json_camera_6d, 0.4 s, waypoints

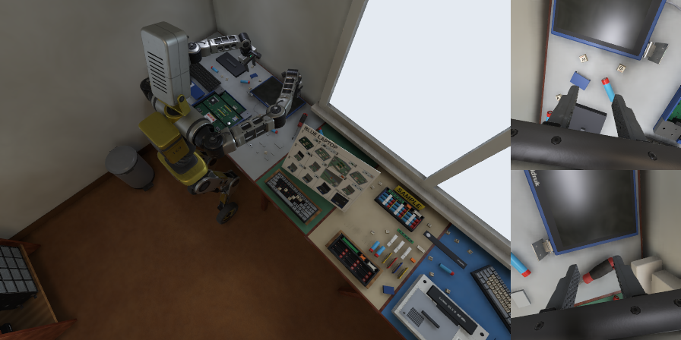R 219 -414 1404, 16 28 95, 71 -70 9, 48. L -29 -650 1516, 15 29 95, -71 70 -10, 48. Base. Camera 1268, -2 -41 -91
{"right": {"position": [0.219, -0.414, 1.404], "rotation": [-0.688, -0.656, 0.312, 0.708, -0.701, 0.088], "gripper": 0.048}, "left": {"position": [-0.029, -0.650, 1.516], "rotation": [0.691, 0.653, -0.310, -0.706, 0.702, -0.096], "gripper": 0.048}, "base": [0.000, 0.000, 0.000]}

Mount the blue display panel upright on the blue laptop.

{"right": {"position": [0.218, -0.416, 1.404], "rotation": [-0.688, -0.655, 0.313, 0.708, -0.701, 0.088], "gripper": 0.048}, "left": {"position": [-0.032, -0.651, 1.516], "rotation": [0.691, 0.652, -0.310, -0.705, 0.703, -0.094], "gripper": 0.048}, "base": [0.007, 0.000, -0.035]}
